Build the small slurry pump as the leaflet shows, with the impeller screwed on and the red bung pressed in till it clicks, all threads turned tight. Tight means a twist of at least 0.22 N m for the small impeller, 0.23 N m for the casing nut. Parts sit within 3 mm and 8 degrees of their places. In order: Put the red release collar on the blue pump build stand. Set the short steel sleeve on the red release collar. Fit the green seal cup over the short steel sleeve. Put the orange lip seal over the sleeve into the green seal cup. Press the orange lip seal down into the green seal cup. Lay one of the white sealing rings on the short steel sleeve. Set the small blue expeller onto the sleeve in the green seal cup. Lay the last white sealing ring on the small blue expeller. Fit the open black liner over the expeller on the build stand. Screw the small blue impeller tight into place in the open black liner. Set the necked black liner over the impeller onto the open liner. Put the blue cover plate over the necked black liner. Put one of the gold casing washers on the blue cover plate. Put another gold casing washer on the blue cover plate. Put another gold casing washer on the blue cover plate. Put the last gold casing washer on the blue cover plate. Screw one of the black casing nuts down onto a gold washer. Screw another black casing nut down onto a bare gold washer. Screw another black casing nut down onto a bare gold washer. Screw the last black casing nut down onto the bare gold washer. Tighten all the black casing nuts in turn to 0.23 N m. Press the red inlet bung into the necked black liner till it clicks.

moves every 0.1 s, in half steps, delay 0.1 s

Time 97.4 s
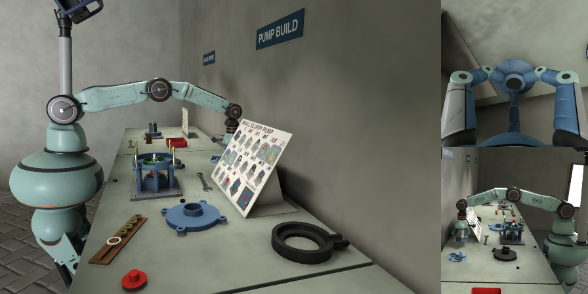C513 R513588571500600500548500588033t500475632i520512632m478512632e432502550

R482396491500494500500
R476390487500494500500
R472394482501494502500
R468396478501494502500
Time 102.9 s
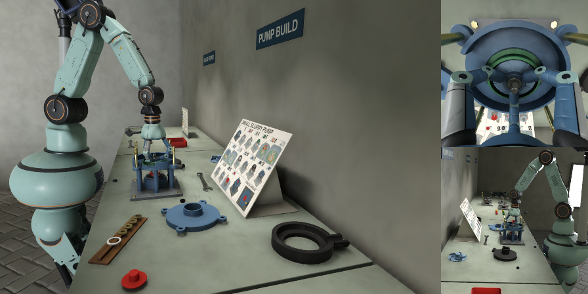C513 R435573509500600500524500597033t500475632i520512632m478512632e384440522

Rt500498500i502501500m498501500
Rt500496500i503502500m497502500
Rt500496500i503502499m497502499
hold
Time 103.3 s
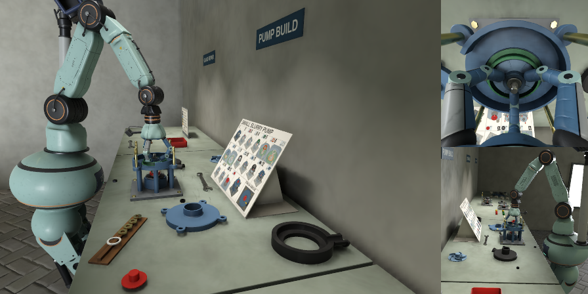C513 R435573509500600500524500597038t500473632i523513632m476513632e384440522

Rt500497500
Rm499500500
hold
Rt500498501
R500498500
R500492500
R500482500i501500500
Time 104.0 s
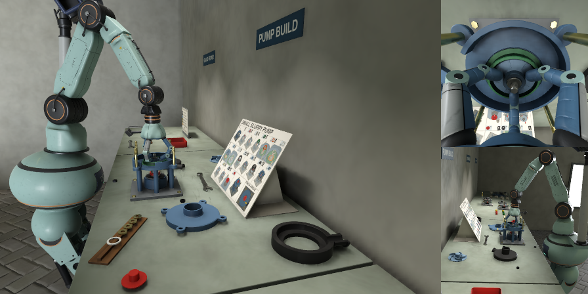C513 R435572509500600500524500597043t500469632i525514632m474514632e384439522

R500470500t500501500
R502456490i501500501m500501501
R506440475
R512440450
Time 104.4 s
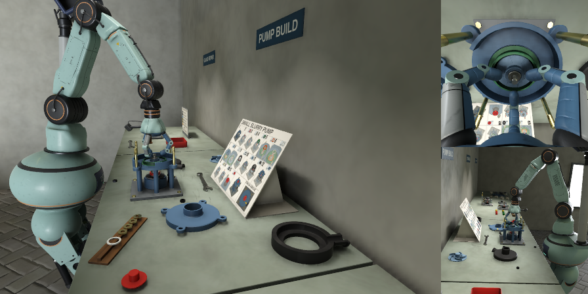C513 R435564507500600500524500597044t500470632i526514632m474514632e377437522

R517456422500498500500
R521476402
R523494397498498501500
R522508395498498501500
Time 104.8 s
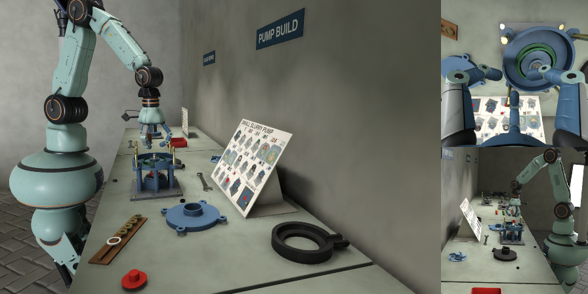C513 R439556489500600501523499597044t500470632i526515633m474515633e379438516

R521516393498496501500
R518520392
R516522393
R510524394497498499500
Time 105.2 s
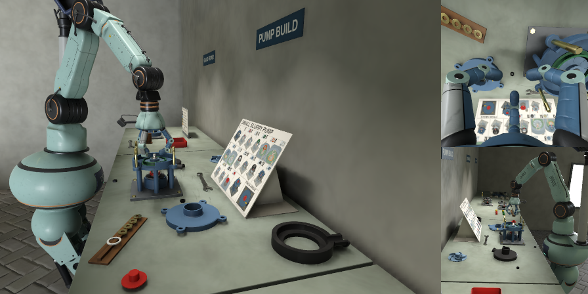C513 R442560466499600501521499598044t500470632i526515633m474515633e387444504

R506526394
R499526394497498499500
R491526396
R482528396497498499500
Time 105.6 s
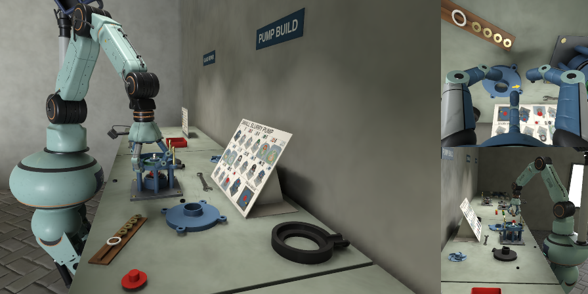C513 R443565443500600501519499598044t500470632i526515633m474515633e392452490

R476530396
R470534402498498501500
R468542407498496501500
R470556417
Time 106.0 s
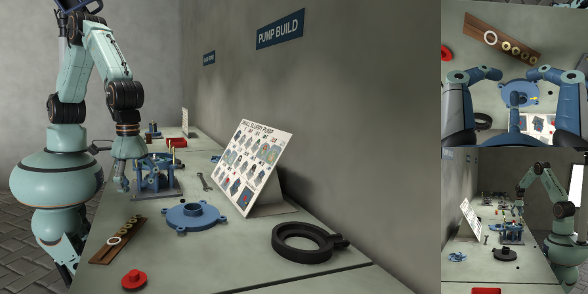C513 R437572421499600501518500598044t500470632i526515633m474515633e393462476

R474568430
R483570453
R491562476497498499500
R498548490
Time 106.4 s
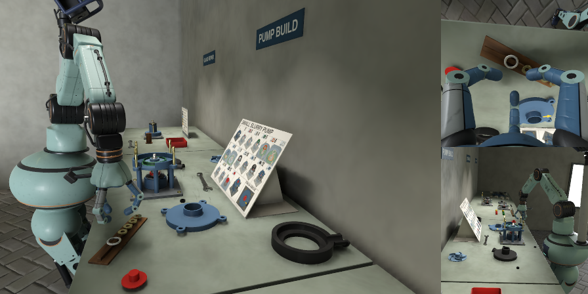C513 R432587407499600500517500599044t500470632i526515633m474515633e394473466

R499530498
R500516500
R500506500
hold
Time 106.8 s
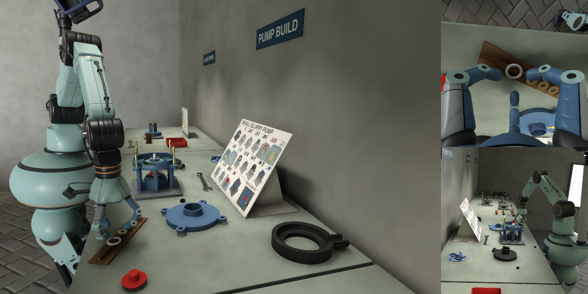C513 R431593407500600500516500599044t500470632i526515633m474515633e395475465

hold
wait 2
R499508498t500502501i499500500m501499500
R496518497
R496528497
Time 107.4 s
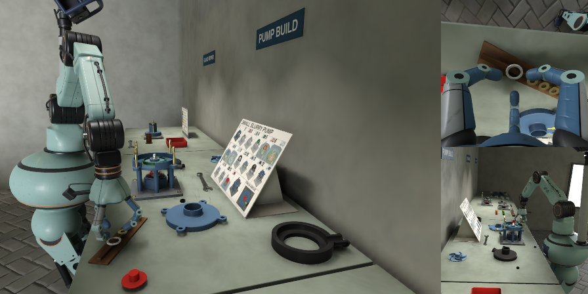C513 R431593407500600499516501599043t500470632i526515633m474515633e395475464

R500532500502498499500
R502524499
R500514500500500500500
R498506501
